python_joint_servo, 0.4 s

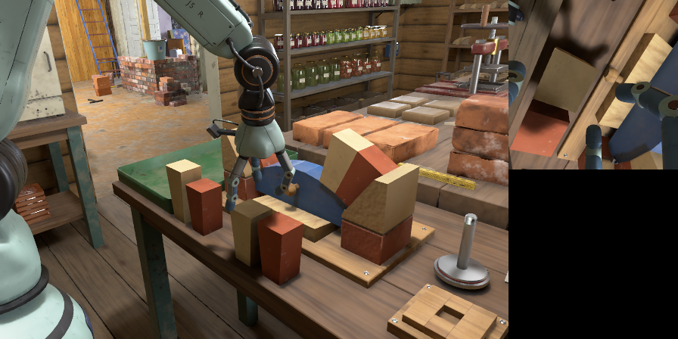R joints 28 11 117 24 41 -38, 389 -155 134, 17 13 -98, 98 -15 15, 82, tips 0 -80 146, 29 17 146, -29 17 147. Torso joints 236. Base. Camera -146 -616 454, 69 62 -37, 65 -76 -4
arm.servo_j([0.489, 0.184, 2.044, 0.426, 0.722, -0.657])
arm.gripper.move(0.082)
arm.move_thumb(0.000, -0.080, 0.146)
arm.move_index(0.029, 0.017, 0.146)
arm.move_middle(-0.029, 0.017, 0.147)
torso.move(0.236)
base.move(0.000, 0.000, 0.000)

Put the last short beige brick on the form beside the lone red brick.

arm.servo_j([0.483, 0.245, 2.078, 0.475, 0.635, -0.716])
arm.gripper.move(0.083)
